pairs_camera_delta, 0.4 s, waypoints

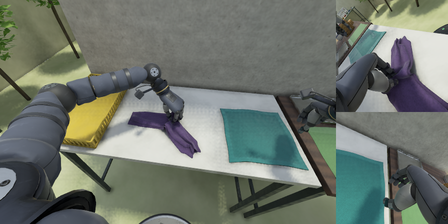R 491 47 526, 0 67 74, 55 -62 57, 42, tips 15 18 124, 21 75 126, 4 75 125, -13 76 122, -27 78 109. L 20 35 638, 1 68 73, -84 -40 38, 2, tips 15 -37 125, 20 -54 126, 4 -53 126, -12 -48 122, -28 -49 110. Base. Camera 531, 0 -68 -74

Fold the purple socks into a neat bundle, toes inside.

R: position x=+0 y=+0 z=+0 thumb thumb_x=+0 thumb_y=-1 thumb_z=+0 index index_x=+0 index_y=+1 index_z=+0 middle middle_x=+0 middle_y=+0 middle_z=+0 ring ring_x=+0 ring_y=+0 ring_z=+0 little little_x=+0 little_y=+0 little_z=+0 | L: position x=-18 y=-58 z=-60 rotation rx=-3.4 ry=+3.8 rz=-3.5 grip=-2 thumb thumb_x=+5 thumb_y=-39 thumb_z=-20 index index_x=-1 index_y=+22 index_z=-11 middle middle_x=+1 middle_y=+12 middle_z=-6 ring ring_x=+0 ring_y=+1 ring_z=-1 little little_x=+0 little_y=+0 little_z=+0 | base forward=+0 left=+0 turn_left=+0.0
